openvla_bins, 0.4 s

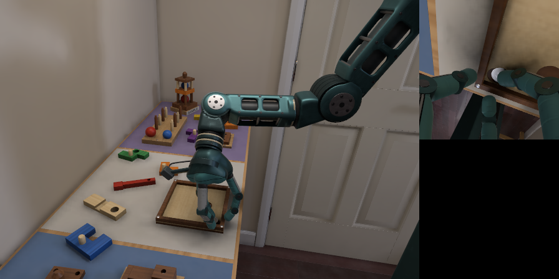R 15 173 647, 14 96 23, 42 -26 87, 31, tips 0 -25 152, 18 10 151, -22 12 152. Base. Camera 477, 4 -89 -45

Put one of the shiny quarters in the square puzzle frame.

131 123 129 128 128 128 55 128 128 128 129 129 129 128 128 128 128 128 128
